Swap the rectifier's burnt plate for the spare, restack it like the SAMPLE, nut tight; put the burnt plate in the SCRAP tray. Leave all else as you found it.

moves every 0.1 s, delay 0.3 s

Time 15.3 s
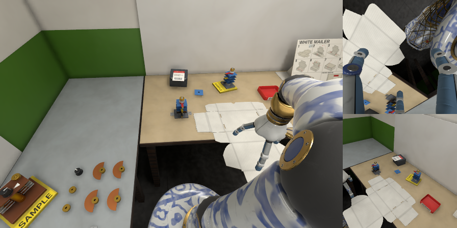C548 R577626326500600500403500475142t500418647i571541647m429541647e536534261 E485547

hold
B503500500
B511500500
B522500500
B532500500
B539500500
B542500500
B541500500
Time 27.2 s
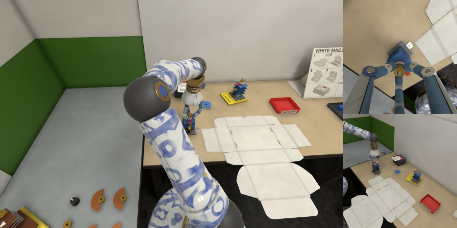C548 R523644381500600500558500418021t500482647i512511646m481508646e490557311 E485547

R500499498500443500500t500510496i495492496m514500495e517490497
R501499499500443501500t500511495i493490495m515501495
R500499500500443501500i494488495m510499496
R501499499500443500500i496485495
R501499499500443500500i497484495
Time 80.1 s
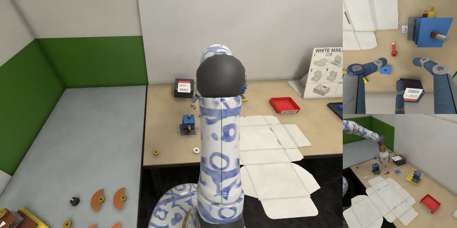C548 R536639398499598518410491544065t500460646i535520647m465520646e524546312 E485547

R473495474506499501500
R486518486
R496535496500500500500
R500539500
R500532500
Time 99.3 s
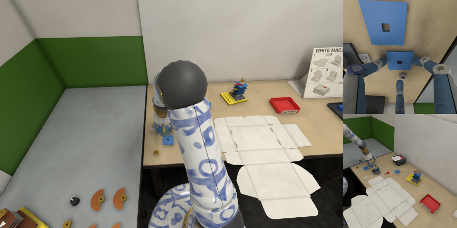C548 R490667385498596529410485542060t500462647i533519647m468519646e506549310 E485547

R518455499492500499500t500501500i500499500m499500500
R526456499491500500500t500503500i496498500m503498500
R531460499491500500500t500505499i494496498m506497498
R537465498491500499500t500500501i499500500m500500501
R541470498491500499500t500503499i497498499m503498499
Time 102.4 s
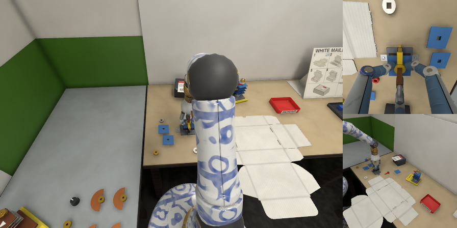C548 R523657382500600500410500544028t500480646i517510646m477513647e520548314 E485547

R500478500
R500471501t500502500i498497500m499500501
R500466501i499498500m498501501
R500464500t500503499i497497498m500500501
R500465500t500504499i495496498m502499500
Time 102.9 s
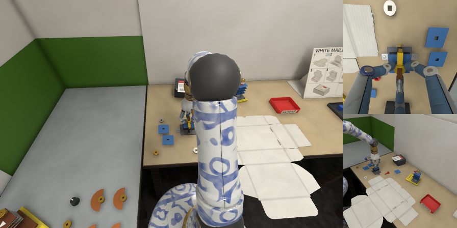C548 R523651382500600501410500544023t500480646i516510646m483510644e521546311 E485547

R499467501t500504499i494496498m503498499
R491475509t500505498m504498498
R481487518
R473505527t500505498i495496497
R470519531t500503499i496497498m501500500
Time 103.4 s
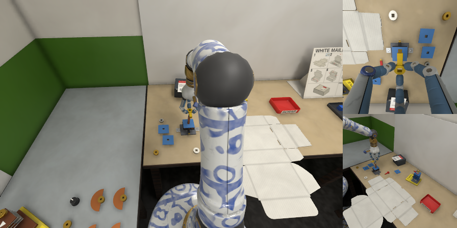C548 R522633382500600501410500544023t500481646i516510646m482510645e522543306 E485547

R470529530i496496498m501499500
R473535527t500504499m502499500
R477540523t500505498i495495497m504498498
R480544520
R485547515
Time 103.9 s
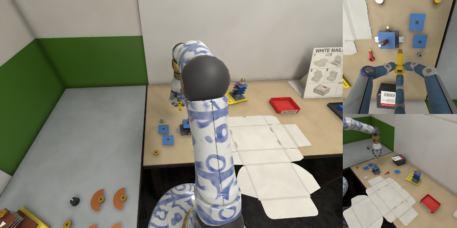C548 R508640396500600500410500544023t500481646i516510646m482510645e515554321 E485547

R489548510
R494541505e491519514
R498531502
R500521501
R501514500t500503498i496497498m502499499
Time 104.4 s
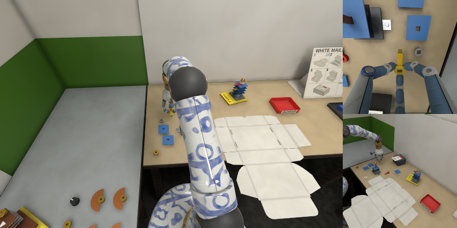C548 R499664404500600500410500544022t500481646i516509646m483510645e509567332 E485547

R500507500t500501500i499499500m501500500
Rt500499500i501500500m499500500
Rt500498500i501501500m499501500
Rt500498500i502501500m498501500
Rt500497500i503502500m498501500
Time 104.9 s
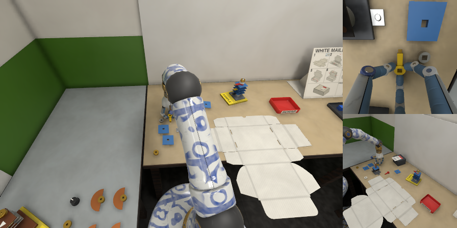C548 R499671405500600500410500544023t500481646i516510646m482510645e508569334 E485547

Rt500492501i507504501m495503500
Rt500490502i508505502m495503501
Rt500490502i509505502m495503502
R501502499t500491502i509504502
Ri508504502m497502501
Rt500494502
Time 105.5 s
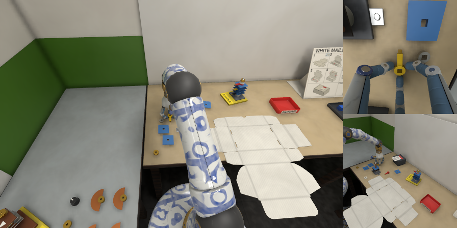C548 R499671405500600501410500544035t500475646i521513646m477513646e508569334 E485547

Rt500499500i501500500m501500500
Rt500504499i495497498m506497498
Rt500505499i493496498m507496498
R500501500
R499495500t500499500i501500500m498501500
R500487500t500490501i511506502m489506502
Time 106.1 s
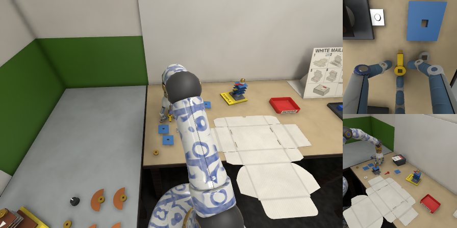C548 R499672405500600500410500544033t500473645i521512645m480512645e508569334 E485547

R502473498503500500500t500485501i516509502m484509502
R504462496505500500500t500488501i514508502m486508502
R508453492507500501500
R512451489508500501500
R517452485508500501500t500499500
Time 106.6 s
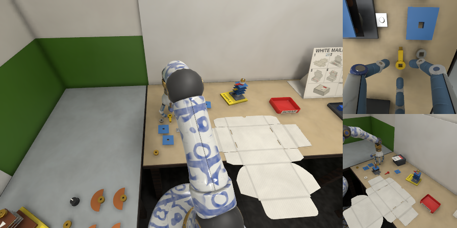C548 R500661404500600504410498544059t500462646i532518646m468518646e510563329 E485547

R521454480507500500500
R526459477507500500500
R530464474508500500500
R534473471508500500500
R534485471507500500500
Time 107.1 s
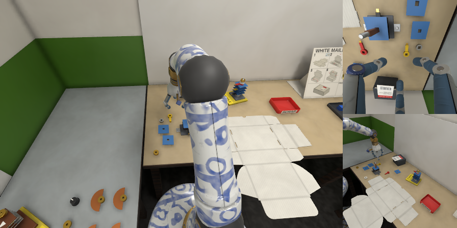C548 R509637396499598519410490543066t500459647i535520647m465521647e517545308 E485547

R522508480504500500500
R509529492
R502540500
R500541500
R500539499
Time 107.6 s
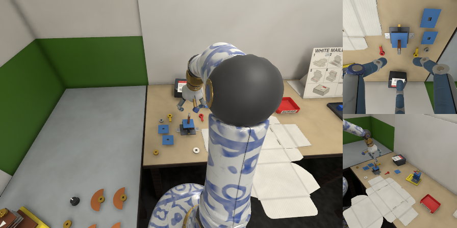C548 R522635385498596530410485542066t500459647i536520647m465521647e524538294 E485547

R500536500
R500528500
R500519500
R500510500
R500503500
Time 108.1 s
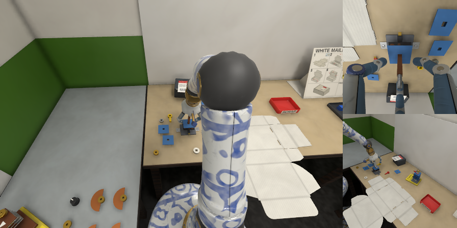C548 R522655385498596529410486542066t500459647i536520647m465521647e522542304 E485547

hold
hold
Rt500503500i497498500m503498500
Rt500508500i492496500m508495500
Rt500512500i489494500m511494500
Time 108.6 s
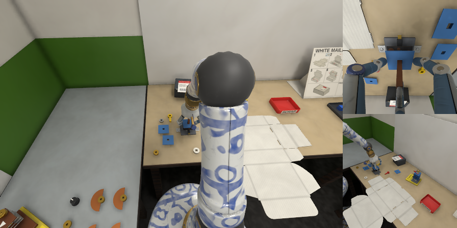C548 R522657385498596529410486542066t500459647i536520647m465521647e522543306 E485547

Rt500502499i497498499m502499499
Rt500503498i495494497m503498498
Rt500509497i489492496m507496497
R500500500t500511498i489492497m508495498
R500495499
R500488498
